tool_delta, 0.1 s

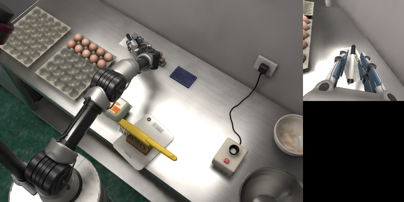R -90 1357 1076, -33 54 77, 92 0 40, 39. Camera 1391, 0 87 48, 100 0 0

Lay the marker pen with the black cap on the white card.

R507500496500500500500
